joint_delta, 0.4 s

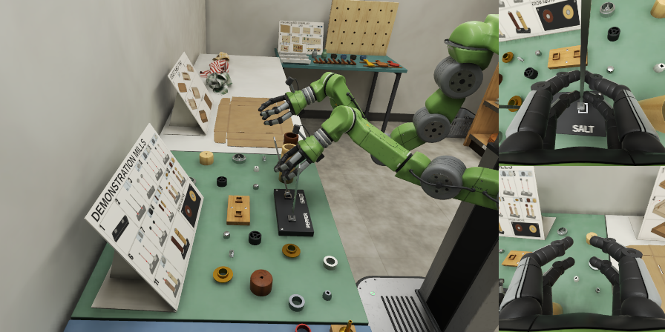R joints 15 9 25 106 47 -94 105, 666 -275 1015, 89 8 -44, 9 -100 0, 23, tips 18 -20 146, 18 20 146, -18 20 146, -18 -20 146. L joints -40 -1 72 40 -8 -94 149, 617 -71 911, 72 14 -68, -2 -97 -22, 0, tips 18 5 146, 18 -8 146, -18 -9 147, -18 9 147. Torso joints 615. Base. Camera 764 823 1480, -4 -85 -52, -100 2 5

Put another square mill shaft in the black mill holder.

R500500500501501500500501t500500500i500500500m500500500r500500500 L494553481450519453500500t500498499i500504498m500505497r500494498 B500500500
